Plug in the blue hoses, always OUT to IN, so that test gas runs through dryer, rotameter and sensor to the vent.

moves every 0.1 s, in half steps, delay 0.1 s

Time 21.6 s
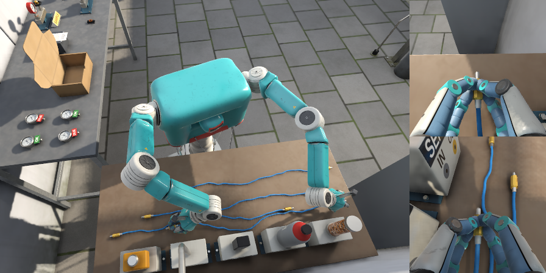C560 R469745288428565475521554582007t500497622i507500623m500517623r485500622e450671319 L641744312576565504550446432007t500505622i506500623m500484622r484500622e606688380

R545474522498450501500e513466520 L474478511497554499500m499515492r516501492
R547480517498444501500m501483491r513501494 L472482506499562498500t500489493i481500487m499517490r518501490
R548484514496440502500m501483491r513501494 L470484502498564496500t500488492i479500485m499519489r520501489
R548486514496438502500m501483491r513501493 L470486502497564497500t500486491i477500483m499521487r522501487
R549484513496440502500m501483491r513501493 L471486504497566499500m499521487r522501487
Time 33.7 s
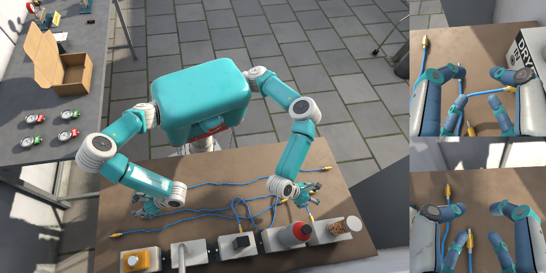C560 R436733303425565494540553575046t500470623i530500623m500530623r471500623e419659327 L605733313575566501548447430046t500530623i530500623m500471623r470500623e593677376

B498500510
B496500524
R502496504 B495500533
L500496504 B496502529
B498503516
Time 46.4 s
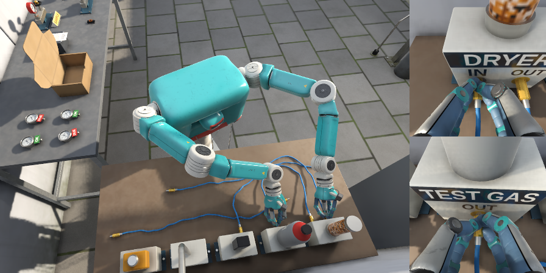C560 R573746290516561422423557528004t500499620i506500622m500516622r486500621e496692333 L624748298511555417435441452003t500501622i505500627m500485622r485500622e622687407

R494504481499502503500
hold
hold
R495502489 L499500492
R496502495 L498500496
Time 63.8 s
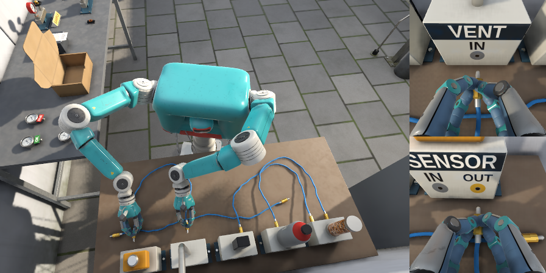C560 R430747281513560421423557530008t500495622i506500623m500516622r484500622e381677369 L482747289510560420436443449005t500502621i507500623m500484623r484500622e537675339

Rm502484492r514502493 Lm502517491r515498492
Rm502484492r514502493 Lm502517491r515498492
Rm502484492r514502493 Lm502517491r515498492
R499496503m502484492r514502493 Lm502517491r515497492
Rm502484492r514502493 L499494503m502517491r515497492
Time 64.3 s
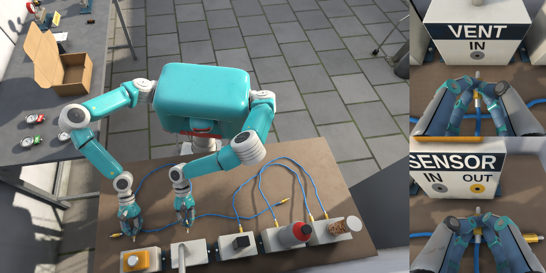C560 R430747281513560421423557530008t500495622i506500623m500516622r484500622e381677369 L482747289510560420436443449005t500502621i507500623m500484623r484500622e537675339

R499496503m502485492r514502493 Lm502517491r515497492
Rm502485492r514502493 Lm503517491r515497492
Rm502484492r514502493 Lm503517491r515497492
Rm502484492r514502493 L501498502m503517491r515497492
R501496497m502484492r514502493 L502498499m503517491r515497492
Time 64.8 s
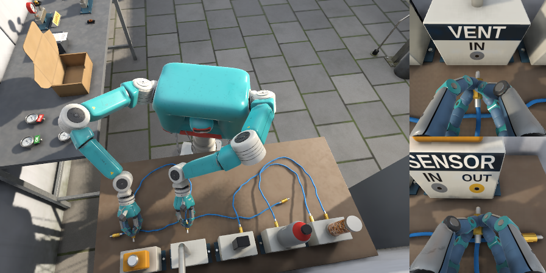C560 R429747281513560421423557530008t500495622i506500623m500516622r484500622e381677369 L482746289510560420436443449005t500502621i507500623m500484623r484500622e537675339

R501496493m502484492r514502493 L502500495m503517491r515497492
R504496485500498500500m502484492r514502493 L504500485500502500500m503517491r515497492
R507496477m502484492r514502493 L507502475m503517491r515497492
R508494474500498500500m502484492r514502493 L508502473m503517491r515497492
R507494477500498500500m502484492r514502493 L507502475500502500500m503517491r515497492
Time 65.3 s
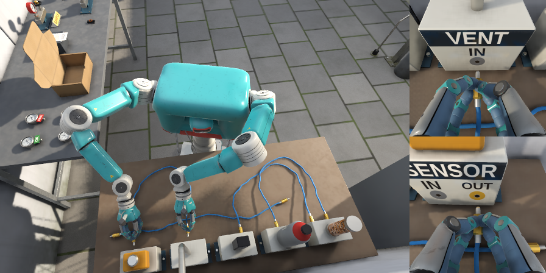C560 R431746276514560421423557529008t500495622i506500623m500516622r484500622e385677366 L483748284509560420435443450005t500502621i507500623m500484623r484500622e539676338

R505496481500498500500m502484492r514502493 L505500481m503517491r515497492
R504498483m502484492r514502493 L504498485m503517491r515497492
R503496488m502484492r514502493 L503498488m503517491r515497492
R501496493m502484492r514502493 L502496490m503517491r515497492
R501496497m502484492r514502493 Lm503517491r515497492
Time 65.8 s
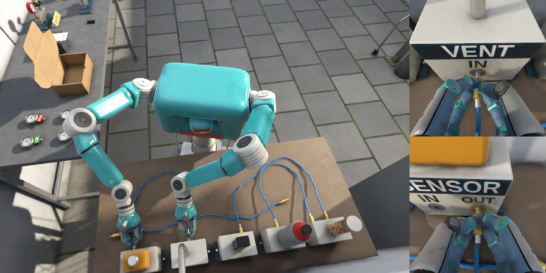C560 R431746272515560421423557529008t500495622i506500623m500516622r484500622e388677364 L484748280509560420434443450005t500502621i507500623m500484623r484500622e540678337

R501496497t500510494i483500489m502483491r515502492 L501496497t500491494i482500488m503518490r516497491
Rt500511492i481500486m502481489r518502490 Lt500489493i480500486m503520488r519497490
Rt500513491i479500484m502479487r520502488 Lt500488492i478500484m503522487r521497488
Rt500514491i478500484m502478487r521502488 Lt500487491i477500483m503523485r522497487
R501498497t500522483i467500470m502467475r532502476 L503498497t500479483i466500469m502534473r533498475
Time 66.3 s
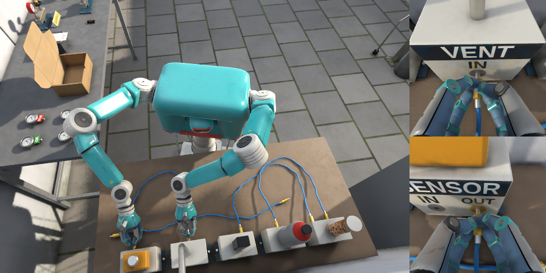C560 R431746272515560422423557529007t500496621i506500622m500516622r485500622e388677364 L484748280509560420434443450004t500502621i507500623m500484622r485500622e540678337

R501498493t500527475i462500458m501461464r539501465 L503498492t500474474i461500456m502541461r539498463
R502498490t500527474i461500456m501460462r539501464 L504500489t500473474i460500455m502541460r539498462
R501500487t500526475m501461462r538501464 L507500486m502541460r539498463
R501500482t500525476m501461462r538501464 L508500483m502541460r539498463
R503500481m501461463r538501464 L511500480m502541460r539498463
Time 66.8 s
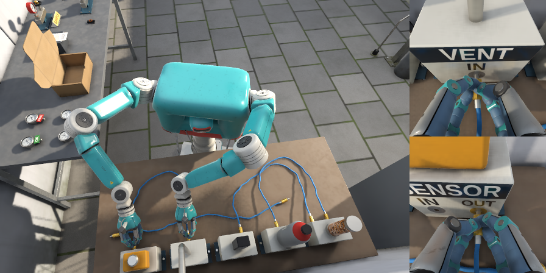C560 R432746270515560422423557529004t500498620i506500622m500516621r486500621e389677363 L483748279508560420434443451003t500501620i506500622m500484622r486500622e540679337

R503500481m501461463r538501464 L511502480m502541460r539498463
R503502477m501461463r538501464 L512502477m502541460r539498463
R503502477m501461463r538501465 L514502477m502541460r539498463
Rr539500463 Lm502541460r539498463
Lm502541460r539498463
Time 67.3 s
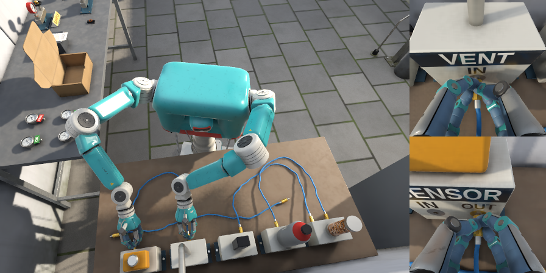C560 R432746270515560422423557529004t500498620i506500622m500516621r486500621e391677362 L484748278507560420434443451003t500500620i506500622m500484622r486500622e540679336

Lt500475476m502541460r539498463
Lm502541460r539498463
Lm502541460r539498463
R501502478 L510504478m502541460r539497463
R503500477 L510504474m502541460r539497463
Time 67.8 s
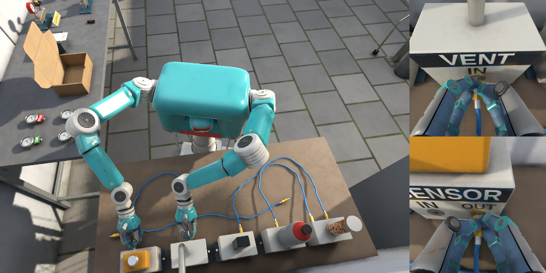C560 R432746270515560422423557529004t500498620i506500622m500516621r486500621e391677362 L484748278507560420434443451003t500500620i506500622m500484622r486500622e540679336

R502500475 L509504472m502541460r539497463
R503500472 L510504474m503541460r539497463
L512502473m503542460r538497463
Lr539500461
Lr539500462
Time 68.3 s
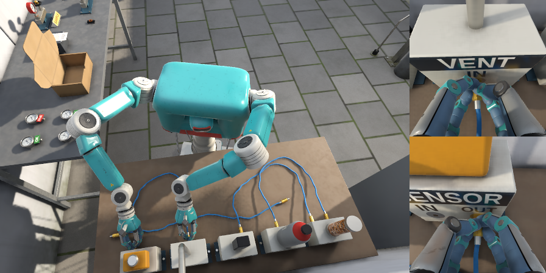C560 R432746269515561422423557529004t500499620i506500622m500516621r486500621e392677362 L484748277507561421434443451003t500500619i506500622m500484622r486500622e540679336

hold
hold
R500500485 L510502478
R499500492 L508502488
R497498499 L505500498
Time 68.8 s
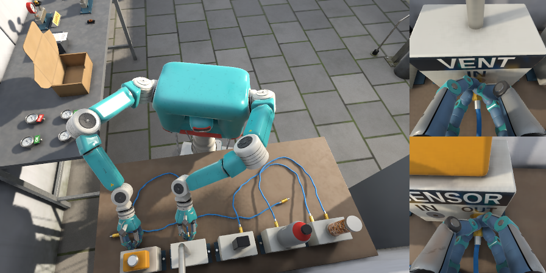C560 R432746269515560422423557529004t500499620i506500622m500516621r486500621e391677362 L484748277508560421434443450003t500500619i506500622m500484622r486500622e540679336

R496498506 L502500505
R497498508 L502500510
hold
hold
Lr539500461
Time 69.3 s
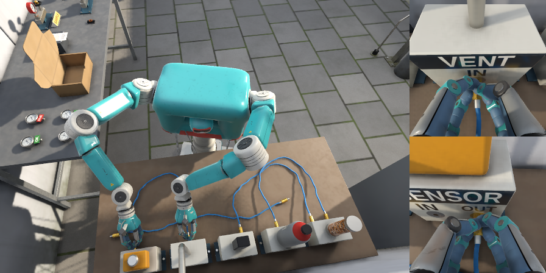C560 R432746269515560421423557528004t500499620i506500622m500516621r486500622e390677363 L484748277508559420435443451003t500500619i506500622m500484622r486500622e540679336

Rt500524478i462500459m500462466r537500465 Lt500476478i462500459m500540463r538500464
Rt500513491i478500484m500478487r522500487 Lt500487491i477500484m500524486r522500486
R497498503t500499500i499500500m500499500r500500501 L502500505t500501500i499500500m500501500r500500501
R497498503t500498500i501500500m500501500r499500500 Lt500502500i501500500m500499500r498500500
Rt500497500i502500500m500502500r498500500 L502500504t500503500i502500499m500497500r497500500
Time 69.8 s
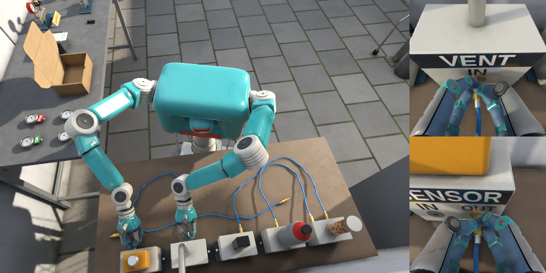C560 R432746269515560421423557528008t500496621i509500623m500518622r483500623e390677363 L484748278508559420435443451005t500501620i509500624m500482623r484500623e540679336

Rt500497500i502500499m500503500r498500499 Lt500504500i502500498m500497499r497500499
R498500505t500488501i511500499m500509500r492500499 L500500504t500514502i509500499m500491500r491500500
Rt500485502i512500500m500513501r488500500 L499500507t500518503i512500500m500487500r487500500
R498496505t500486502i511500500m500510500r487500500 L499498507t500516503m500490500r487500500
R501496506i507500501m500503501r494500501 L499496507m500497500r495500500
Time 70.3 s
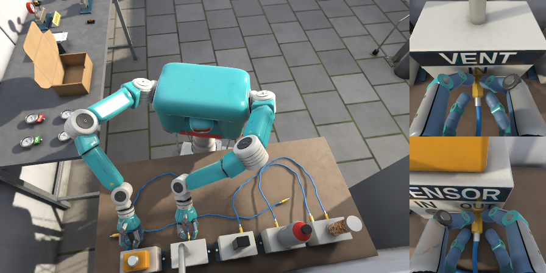C560 R431747270515560421423557529033t500482622i519500623m500528623r473500623e389677363 L484748278509560420435443450033t500518622i519500623m500472623r473500623e540679336

R501496506t500496500m500497500r502500500 L501494506t500505501m500504500r502500500
R500494509t500498500m500494500r506500500 L500494509i502500500m500506500r506500500
R500492509i501500500m500495500r506500500 L500492509
R500492509t500499501 L499492507
R500494504 L500494504
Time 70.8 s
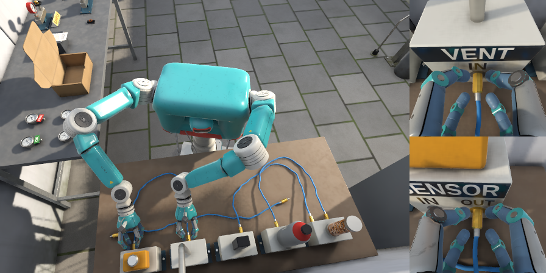C560 R431746272515560421423557529033t500477623i523500623m500524623r476500623e388676364 L484747280509560420435443450034t500523623i523500623m500476623r476500623e540678337

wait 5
R503498501
hold
hold
R500494504t500499500i501500500m500501500r499500500 L499496503t500501500i501500500m500499500r499500500
R499488512t500493500i507500500m500506500r494500500 L500488509t500507500i507500500m500494500r494500500
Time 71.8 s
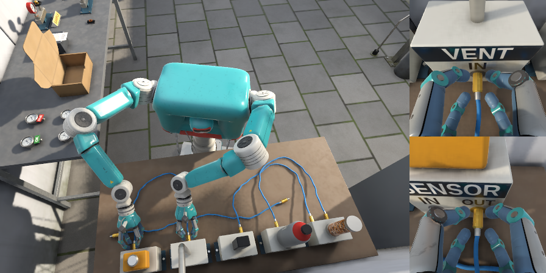C560 R431746272515560421423557529033t500477623i523500623m500523623r477500623e388676364 L484747280509560420435443450033t500523623i523500623m500477623r476500623e540678337

R497478519 L498478521e495480509
R495466533t500495500 L496464535t500505500i505500500
R492456543500502500500m500503500 L496456545500498500500
R489458540500516500500 L502458545500492500500
R490470531502530499500r499500500 L511468539503486501500
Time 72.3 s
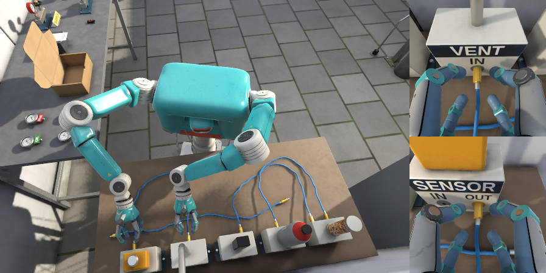C560 R430738279513560421424557530046t500470623i529500623m500529623r471500623e385669370 L483740288510560420435443450045t500530623i529500623m500471623r471500623e540670340

R489484520502546499500 L520480531503480501500
R488494512504556498500 L527488527503476501500
R485498506504560498500 L531492526503474501500
R485498505502562499500 L530492524503472501500
R485498506502562499500 L529492522503472501500
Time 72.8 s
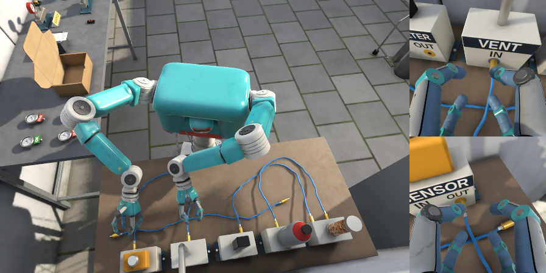C560 R425736283478562425447557563046t500470623i530500623m500530623r470500623e394666365 L490736295525562425447444436046t500530623i529500623m500471623r470500623e540667342

R484498507502562499500 L529492522503472501500
R483500505504562498500 L532492523503472501500
R485500505504562498500e561516469 L530494524503474501500
R483500505502562499500e559520470 L530494524503474501500
R483498505502562499500 L532492523503472501500
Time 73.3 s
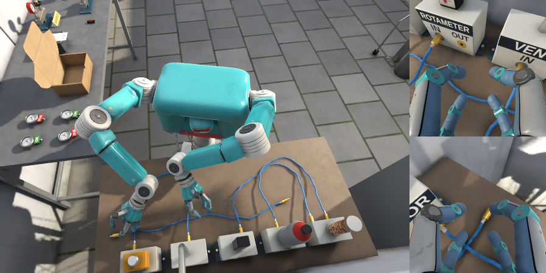C560 R420737285441564451491555583046t500470623i530500623m500530623r470500623e409670357 L498735301542564435466445424046t500530623i529500623m500471623r470500623e540667342

R484500503504562498500 L529492522503472501500
R486506497504558498500 L529494522503474501500
R491516489502540499500 L526494519503476501500
R495524485500522500500 L521494517501480502500
R497524484 L514494511500486500500
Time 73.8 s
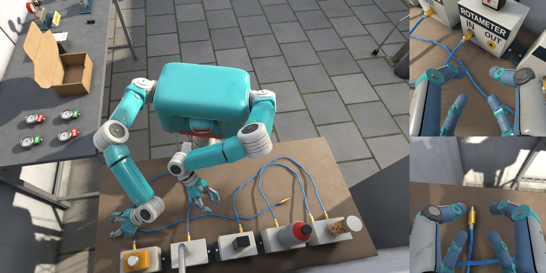C560 R416740284426566485531553579046t500470623i530500623m500530623r470500623e420682350 L506734307555566449486447417046t500530623i529500623m500471623r470500623e542666341

R501518487 L510496509500492500500
R501508493
hold
hold
R494502501t500505500i496500500m500496500r504500500
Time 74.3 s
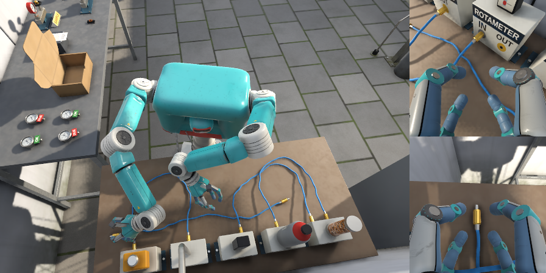C560 R416744282426566486533553578046t500470623i530500623m500530623r470500623e422685349 L508734308558566452490446416046t500530623i529500623m500471623r470500623e542666341

R486512497i495500500m500495500
R479524496500498500500r504500500
R476530495500496500500t500505498i493500498m500493498r507500498
R481530497500496500500t500501500i499500500m500499500r502500500
R488526499
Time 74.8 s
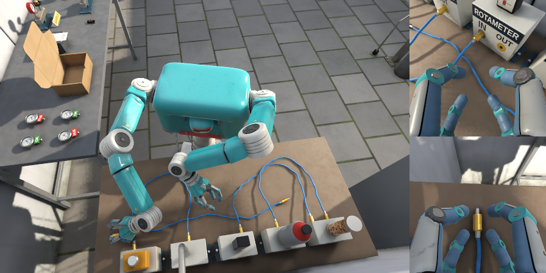C560 R411749280426566485531553579034t500477623i524500623m500524622r476500622e419689348 L508734308558566452490447416046t500530623i529500623m500471623r470500623e542666341

R496518500t500498501
R498510501t500499500e505506498
R501502502e506498499 Le495496504
hold
Rr499500501
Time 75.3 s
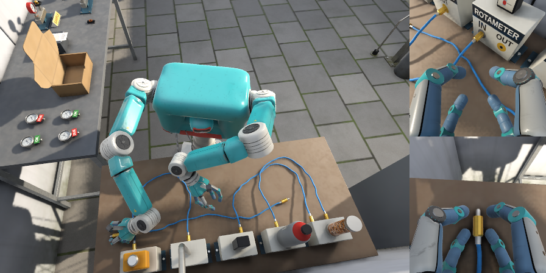C560 R410753280426566484531553579035t500475623i525500623m500524623r476500623e420690348 L508734308558566451490446416046t500530623i529500623m500471623r470500623e542665342

hold
Rt500504500i496500500m500497501r503500501
Rt500505500i495500500m500496500r504500500
R499496503i495500500m500496500r505500500
Rt500505500i495500500m500495500r506500500
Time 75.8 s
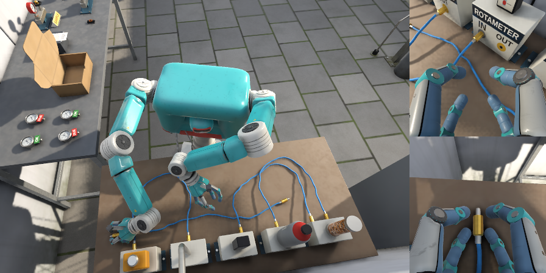C560 R410753280426566484531553579029t500479623i522500623m500521623r479500623e420690348 L508734308558566452490447416046t500530623i529500623m500471623r470500623e542665342

R501496502t500505500i495500500m500495500r505500500
R501498502t500505500i495500500m500495500r505500500
R501500502t500505500i495500500m500500499r500500499
Rt500505500i495500500m500501499r500500499
R501500502t500505500i494500500
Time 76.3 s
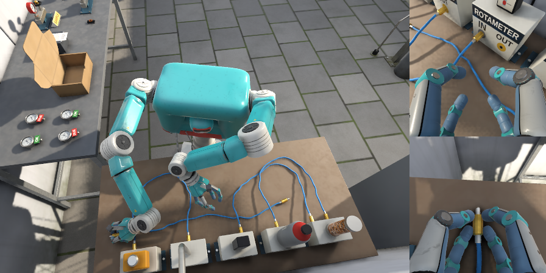C560 R410753280426566484531553579019t500486623i515500623m500518623r483500624e420691348 L508734308558566452490447416046t500530623i529500623m500471623r470500623e542665342

R501500502t500505500i494500500
R501500502t500505500i494500499
Rt500505500i494500499m500501500
Rt500505500i494500500
Rt500505500
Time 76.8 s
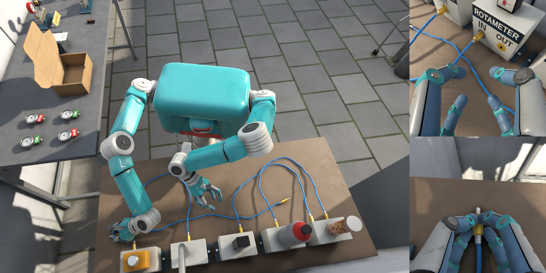C560 R411754280426566484531553579013t500493624i508500623m500519622r482500623e420691348 L508734308558566452490446416046t500530623i529500623m500471623r470500623e542665342

Rt500502498i496500498m500498500r503500499
Rt500508494i488500491m500489495r512500494
Rt500514489i479500484m500481490r520500489
Rt500517488i477500482m500478487r523500486
Rt500515490r521500488
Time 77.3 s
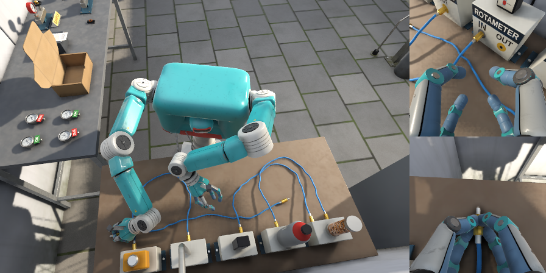C560 R411754280426566484531553579008t500496622i506500623m500517622r485500622e420691348 L508734308558566452490447416046t500530623i529500623m500471623r470500623e542665342

R498496501m500479488
R491492500
R479484498
R461476500i478500484 L501498502500498500500
R443470503498502501500 L503500501500494500500
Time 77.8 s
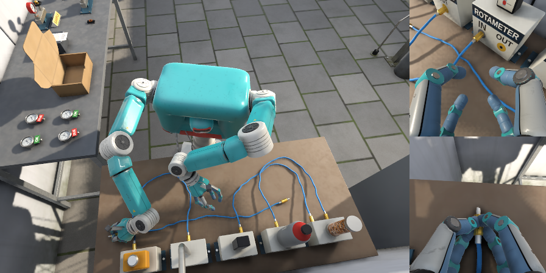C560 R408752280426566484531553579007t500496621i506500622m500517622r486500621e417689349 L508734308558566452490447416046t500530623i529500623m500471623r470500623e542665342

R423472510500510500500 L502506499500484500500e482506504
R411476517500520500500 L504510498500474500500e470506507
R403482523500524500500 L505512496500466500500e471514504
R400482526500524500500 L507512497500466500500e470518502
R403484534501522502500 L507514497500466500500e473518503
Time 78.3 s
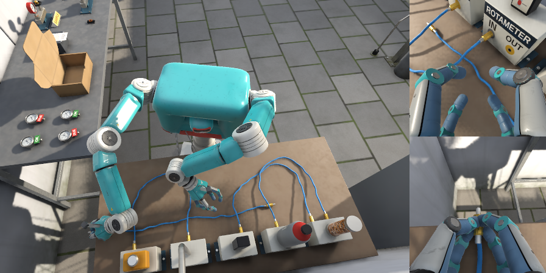C560 R385747284425566495542553574007t500496621i506500622m500517622r486500621e405687352 L510737307567566465509447416046t500530623i529500623m500471623r470500623e536668343

R407486541501520502500 L505510496500468500500e478522499
R411490550500516500500 L505510498500470500500
R415492559500514500500 L505510498500472500500
R417492565500514500500 L507510497500472500500
R418492567500514500500 L507510497500472500500
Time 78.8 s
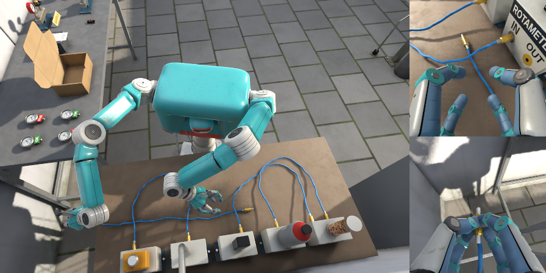C560 R361745297425566507553553566007t500496621i506500622m500517622r486500621e389683361 L511740306574566485532447422046t500530623i529500623m500471623r470500623e532675341

R421492563500512500500 L505508498500472500500
R427492558498512501500m501479488 L505508498500476500500
R445494544500510500500m501479488 L504506498500482500500
R465496529m501479488r520501489 L504502500500488500500
R482496514501502502500m501479488r520501489 L503500501500494500500
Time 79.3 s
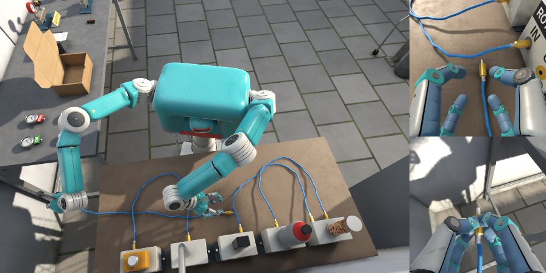C560 R343744311426566515560553560007t500496621i506500622m500517622r486500621e378681370 L512743306575566502548447430046t500530623i529500623m500471623r470500623e530681340

Rm501479488r520501489
Rm501479488r520501488
Rm501479488r520501488
Rm501479488r520501488 L501498502t500495500i496500500m500504500r503500500
Rm501479488r520501488 L508504499r504500500
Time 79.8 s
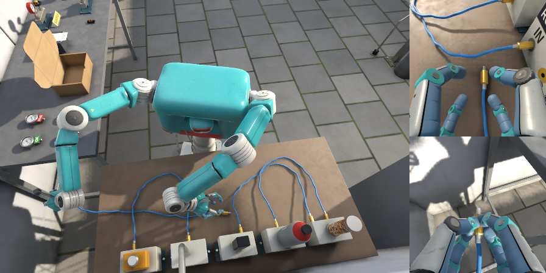C560 R341744312426565515559554560007t500496621i506500622m500517622r486500622e377681371 L513743306575566503549447431046t500530623i529500623m500471623r470500623e530682340

Rm501479488r520501488 L518514496i496500500m500504500
Rm501479488r520501488 L529526492500502500500r501500500
Rm501479488r520501488 L536534488498504501500t500493498i490500497m500510497r509500498
Rm501479488r520501488 L531536491500504500500t500500499i499500500m500501500r502500500
Rm501479488r520501488 L520530496t500501500
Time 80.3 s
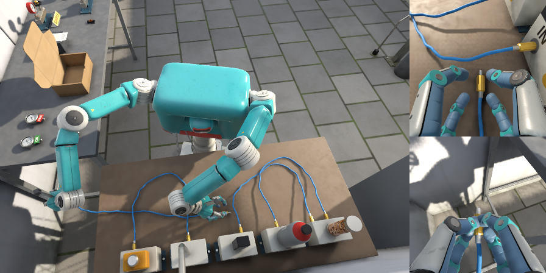C560 R341744312426565515559554560007t500496621i506500622m500517622r486500622e377681371 L519750303575566502548447430031t500522622i522500622m500478622r476500622e535684337

Rm501479488r520501488 L508522499r498500501
Rm501479488r520501488 L503512501
Rm501479488r520501488 L501504502
Rm501479488r520501488
Rm501479488r520501488
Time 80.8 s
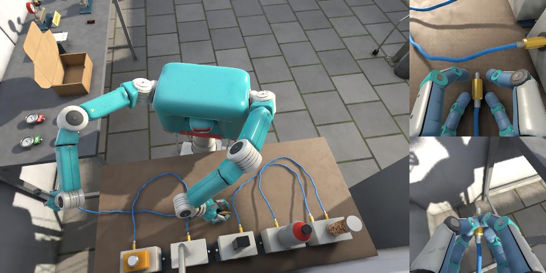C560 R341744312426565515559554560007t500496621i506500622m500517622r486500622e377681371 L521755302575566502547447430035t500524623i524500623m500476623r476500623e535686336

Rm501479488r520501488
Rm501479488r520501488 Lt500496500i496500500m500503500r503500500
Rm501479488r520501488 L501496502m500504500r504500500
Rm501479488r520501488 L501494502t500495500i495500500
Rm502479488r520502488 Lt500495500i495500500m500504500r504500500
